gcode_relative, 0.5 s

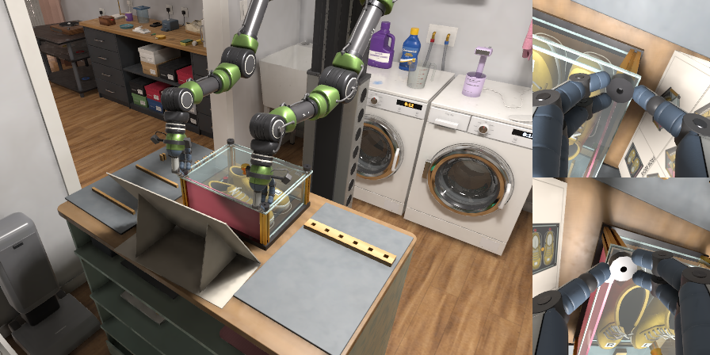R 685 -160 1032, -17 -7 -98, -90 -39 19, 20, tips 0 -18 145, 12 18 147, -12 18 146. L 686 164 1031, -18 -4 -98, 96 22 -18, 20, tips 0 19 145, 12 -19 147, -12 -16 146. Base. Camera 1463 703 1748, -69 -47 -55, -56 83 0

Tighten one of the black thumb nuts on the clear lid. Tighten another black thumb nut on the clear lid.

T1 G91 G1 X-3.3 Y2.3 Z0.7 A-0.8 B1.2 C55.4 S32.8
T1 M100 (thumb) 0.0 -8.8 0.3
T1 M100 (index) 0.0 7.5 0.1
T1 M100 (middle) 0.0 6.6 -0.8
T2 G91 G1 X-2.6 Y2.6 Z0.4 A-0.7 B1.5 C55.1 S30.6
T2 M100 (thumb) 0.0 6.3 0.3
T2 M100 (index) 0.0 -6.5 0.1
T2 M100 (middle) 0.0 -7.2 0.2
